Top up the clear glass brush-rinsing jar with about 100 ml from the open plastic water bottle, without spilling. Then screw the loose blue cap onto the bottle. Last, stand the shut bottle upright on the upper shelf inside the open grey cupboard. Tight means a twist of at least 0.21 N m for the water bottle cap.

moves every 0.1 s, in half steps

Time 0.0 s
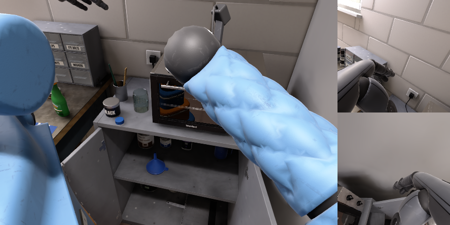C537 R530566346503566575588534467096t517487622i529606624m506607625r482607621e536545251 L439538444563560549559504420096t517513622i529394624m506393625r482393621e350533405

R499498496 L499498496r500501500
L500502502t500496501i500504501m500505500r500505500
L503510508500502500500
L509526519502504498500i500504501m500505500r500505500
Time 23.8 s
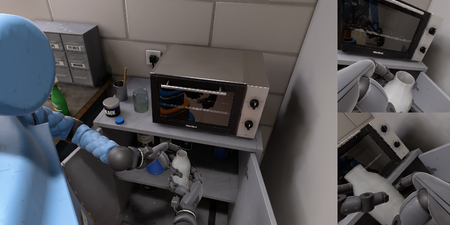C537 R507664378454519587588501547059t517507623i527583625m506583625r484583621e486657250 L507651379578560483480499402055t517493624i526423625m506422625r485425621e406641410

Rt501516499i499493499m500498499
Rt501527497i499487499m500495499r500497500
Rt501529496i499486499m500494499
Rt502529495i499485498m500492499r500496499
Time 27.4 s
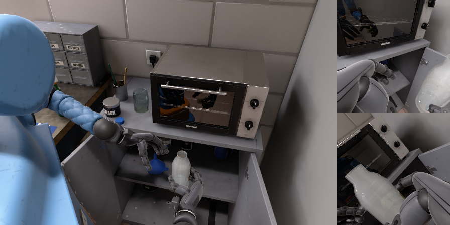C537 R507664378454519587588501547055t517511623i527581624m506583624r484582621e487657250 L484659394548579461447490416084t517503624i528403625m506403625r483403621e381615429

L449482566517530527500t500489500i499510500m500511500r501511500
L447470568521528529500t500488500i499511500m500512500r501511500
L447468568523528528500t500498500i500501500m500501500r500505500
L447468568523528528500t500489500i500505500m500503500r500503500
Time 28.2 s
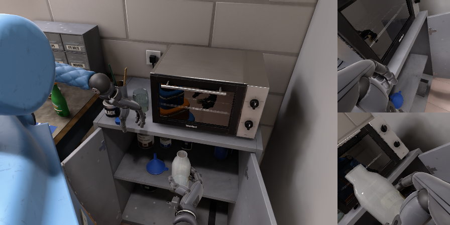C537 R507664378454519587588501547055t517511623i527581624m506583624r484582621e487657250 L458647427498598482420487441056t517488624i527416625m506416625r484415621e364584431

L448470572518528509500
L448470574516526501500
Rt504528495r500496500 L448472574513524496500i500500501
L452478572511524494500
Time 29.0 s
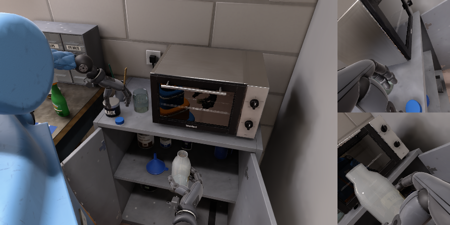C537 R507664378454519587588501547055t518511623i527581624m506583624r484582621e487656250 L440642456499600500405499467058t517490624i527416625m506416625r484415621e350569423

L493516505
L498512498
hold
hold
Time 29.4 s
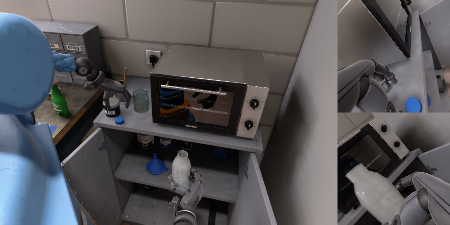C537 R507664378454519587588501547055t518511623i527581624m506583624r484582621e487656250 L440645456500600500405500468058t517490624i527416625m506416625r484415621e350569423

hold
Rt501528495r500496500
L499496496
L501496494
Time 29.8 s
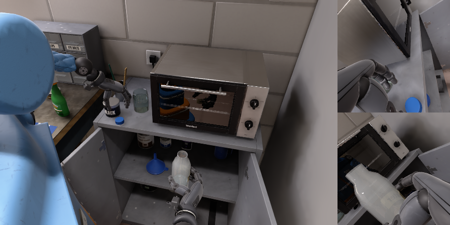C537 R507664378454519587588501547055t517511623i527581624m506583624r484582621e487656250 L440645456500600500405500468058t517490624i527416625m506416625r484415621e350569423

hold
L499496496
hold
hold
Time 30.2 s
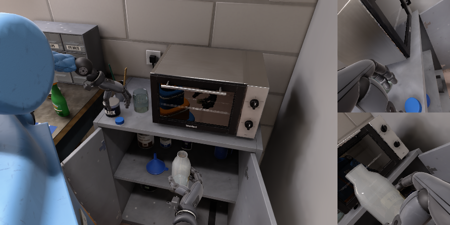C537 R507664378454519587588501547055t517511623i527581624m506583624r484582621e487656250 L440645456500600500405500468058t517490624i527416625m506416625r484415621e350569423

L499504496i500499500r500502500
L499514496t500495500i500502500m500502500
L499528494t500499500i500501500m500501500r500501500
L499540492t500495500i500502500m500502500
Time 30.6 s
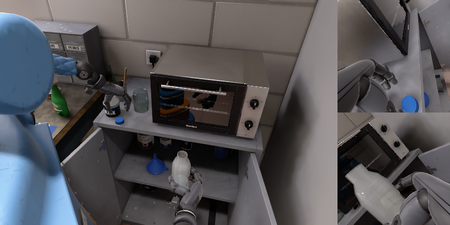C537 R507664378454519587588501547055t517511623i527581624m506583624r484582621e487656250 L440650455500600500405500468054t517488624i527417625m506417625r484417621e351570423

L499548492t500502500m500499500
L499548494500500500500t499500500i500502500m500502500r500502500
L499540494t500498500i500501500m500501500
L497528496t500491499i500504499m500503499
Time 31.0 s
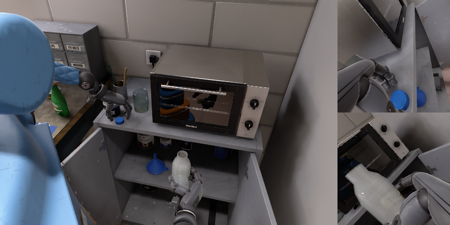C537 R507664378454519587588501547055t517511623i527581624m506583624r484582621e487656250 L440660455500600500405500468052t517487624i527418625m506418625r484418621e353574426

L499516496t500498500i500502500m500501500
L499508496t500503500i500500499
Lt500505500i500499500
Li500499500
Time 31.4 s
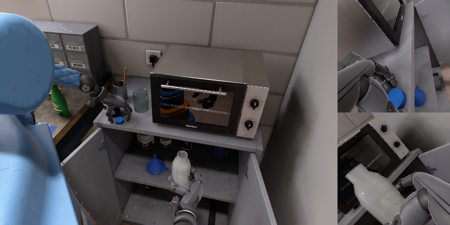C537 R507664378454519587588501547055t517511623i527581624m506583624r484582621e487656250 L440662454500600500405500468051t517487624i527420624m506419625r484419621e354575426

Lt500497500i500503500m500503500r500503500
Lt500495500i500505500m500505500r500505500
Lt500495500m500505500r500505500
Lt500496500i500505500m500505500r500505500
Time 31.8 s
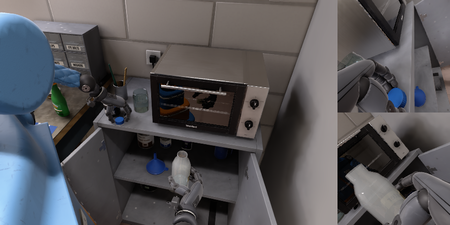C537 R507664378454519587588501547055t517511623i527581624m506583624r484582621e487656250 L440662454500600500405500468042t517483624i526424624m506424625r485423621e354575426

Lt500496500i500505500m500505500r500505500
Lt500496500m500505500r500505500
Lt500496500i500504500m500505500r500506500
Lt500501500i500504500m500501500r500506500
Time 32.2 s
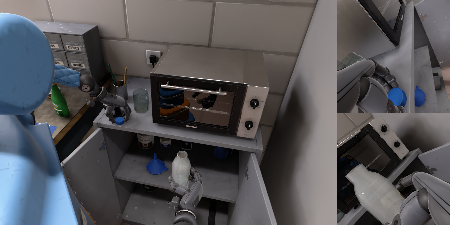C537 R507664378454519587588501547055t517511623i527581624m506583624r484582621e487656250 L440662455500600500405500468035t517480624i526429625m506429625r485430621e354575426

Li500501500r501506500
Lt501488498i500504499m500503499r500503500
Lt502476495i499509498m500507498
Lt501480495i499508498m500506498
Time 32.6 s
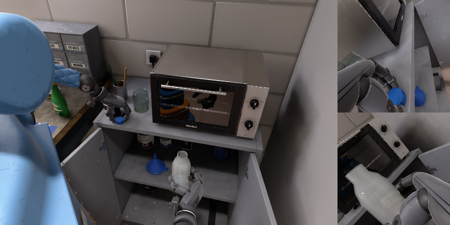C537 R507664378454519587588501547055t517511623i527581624m506583624r484582621e487656250 L440662455500600500405500468032t517477623i526429625m506428625r486434621e354575426

Lt501482496i499510498m500507498
Lt502481495i499511497m500508497
hold
hold
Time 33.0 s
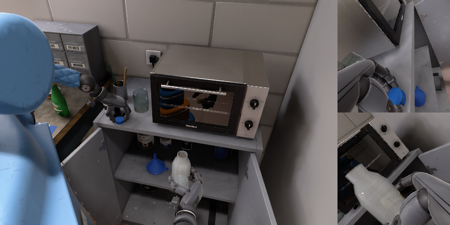C537 R507664378454519587588501547055t517511623i527581624m506583624r484582621e487656250 L440662455500600500405500468032t516477623i526430624m506428624r486434621e354575426

L499488496m500508498
L499478496
L503466493
L508456488498498498500
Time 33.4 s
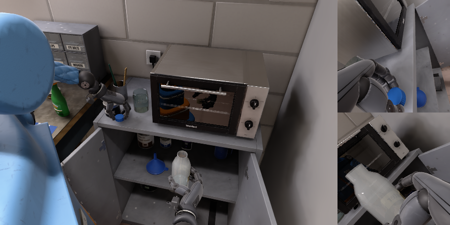C537 R507664378454519587588501547055t517511623i527581624m506583624r484582621e487656250 L441657454500600500405500468032t516477623i526429624m506428625r486434621e353573425

L520454476494492499500
L532458462491486497500
L545468447487482496500
L555478435485480497500t503480495
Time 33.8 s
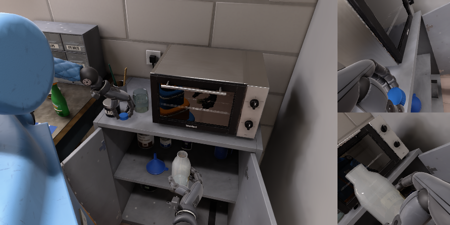C537 R507664378454519587588501547055t517511623i527581624m506583624r484582621e487656250 L449650444502600492409498458032t516477623i526429624m506428625r486434621e353573426

L563484430485478495500t504477494i499513497m500510497
Rt503528495i499485498r499496500 L562484428483476495500t504474492i499515496m500511497
L562484428483474495500t504473492i499516496
L563478432485474497500
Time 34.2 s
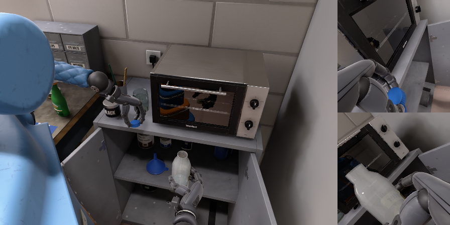C537 R507664378454519587588501547055t517511623i527581624m506583624r484583621e487656250 L463647429508598480419495442031t517477623i526429624m506428625r486434621e361581430

L562470436486470499500
L562462440486468499500
L561452444488466500500e589546521
L560446447489462504500e607540519
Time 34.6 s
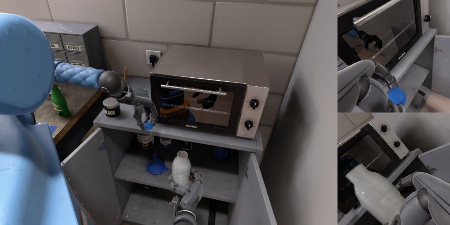C537 R507664378454519587588501547055t517511623i527581624m506583624r484583621e487657250 L478637416515595473436488424031t517477623i526430624m506428625r486434621e377592435

L562442448489460506500e622532515
L562444450489462506500
L558448449493462507500
L555456443496462509500
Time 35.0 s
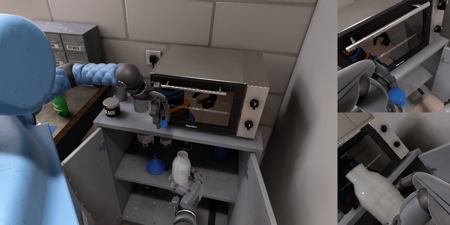C537 R507664378454519587588501547055t517511623i527581624m506583624r484583621e486657250 L491626405518594472462480410031t517477623i526430624m506428625r486434621e405597436

L553468436502464512500e641482473
L548482430511468516500e640456463
L544496425518472521500e632426454
L539506424520474523500e625400439
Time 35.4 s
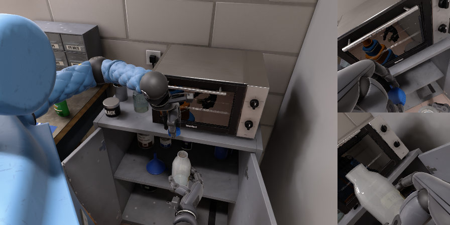C537 R507664378454519587588501547055t517511623i527581624m506583624r484583621e486657250 L502624390510598484488485402031t517477623i526430624m506428625r486434621e436588428

L534506431522474520500e613400425
L528508440520476519500e591422421
L520506454515484516500e567452431
L513502469510490508500e542468450
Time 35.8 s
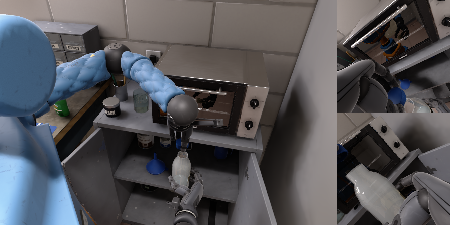C537 R507665377454519587588501547055t517511623i527581624m506583624r484583621e486657250 L508626379498600499504499400031t517477623i526430624m506428625r486434621e457571412

L505502485
L501498494500500500500t504475492i499515496
Lt503482495i499511497m500508497
L498496500500500500500
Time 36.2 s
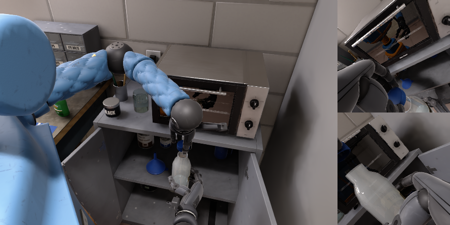C537 R507664378454519587588501547055t517511623i527581624m506583624r484583621e486657250 L508626378498600500506500400032t517477623i526430624m506429625r486434621e459569409

L498498498
L497504496505500503500
L499512492507500505500e515500481
L499518492507500503500e513492481
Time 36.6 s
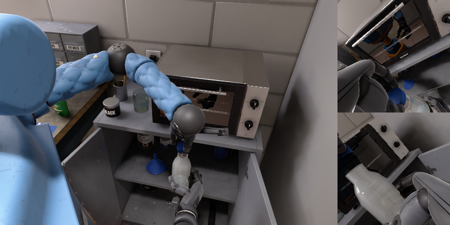C537 R507664378454519587588501547055t517511623i527581624m506583624r484583621e486657250 L508628377495600503506503400032t517477623i526430624m506429624r486434621e461569407

L497520496e506496491
L496518499500500500500e503498495
L496514499e503496495
L498508498e503490493
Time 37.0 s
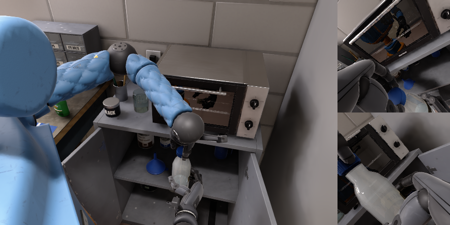C537 R507665378454519587588501547055t517511623i527581624m506583624r484583621e486657250 L508633377495600504506504400032t517477623i526430624m506429624r486434621e462568405

L500504498e503490493
L498502500e503490493
L498504500e503492493
Le503488493
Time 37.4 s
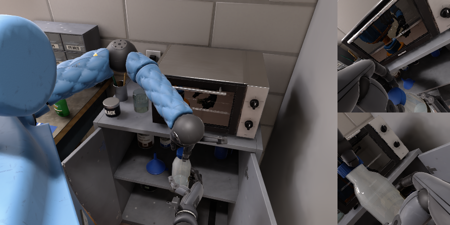C537 R507664378454519587588501547055t517511623i527581624m506583624r484583621e486657250 L508634377495600504506504400032t517477623i526430624m506429624r486434621e462565404

L497498496500500500500e503486491
Le503486491
L496498499
L496498501e498488498
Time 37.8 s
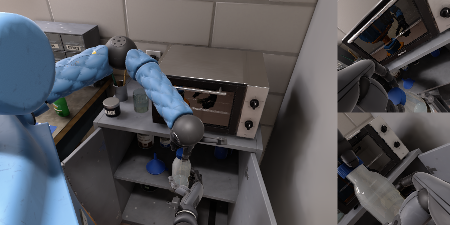C537 R507664378454519587588501547055t517511623i527581624m506583624r484583621e486656250 L508634377495600504506504400032t518477623i526430624m506429624r486434621e462562403

L498498502e500494498
L500498500e502500498
L498500498
L498502498t501482496
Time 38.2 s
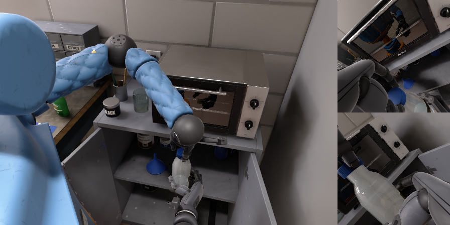C537 R507664378454519587588501547055t517511623i527581624m506583624r484583621e486657250 L508634377495600504506504400032t517477623i526430624m506429624r486434621e462561402

L498504498
L498502498
hold
hold
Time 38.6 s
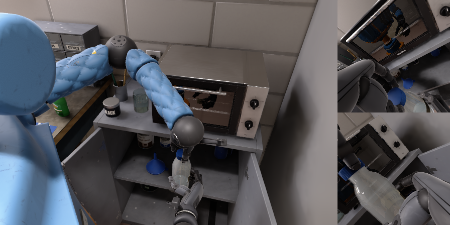C537 R507664378454519587588501547055t517511623i527581624m506583624r484583621e486657250 L508635377495600504506504400032t516478623i526430624m506429624r486434621e462562402

hold
hold
Ri500485498r499496499
L496498501
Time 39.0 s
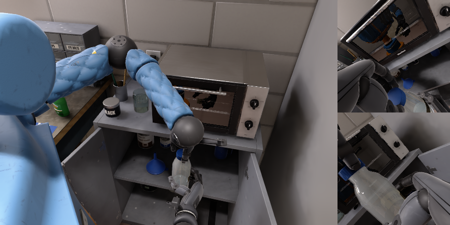C537 R507664378454519587588501547055t517511623i527581624m506583624r484582621e486657250 L508635377495600504506504400032t516478623i526430624m506429624r486434621e462562402

hold
Ri500486498r499496500
Ri500486498r499496500
Ri500485498r499496500
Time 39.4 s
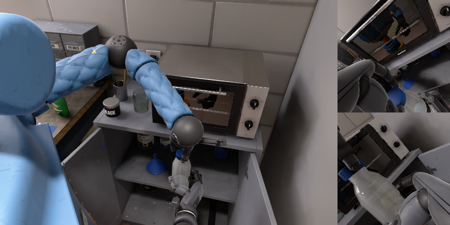C537 R507664378454519587588501547055t517511623i527581624m506583624r484583621e486657250 L508635377495600504506504400032t516478623i526430624m506429624r486434621e462562403

L498498500
Ri500485498r499496500 L498502498
Ri500485498r499496500 L500504498
Ri500486498r499496500 L500504498
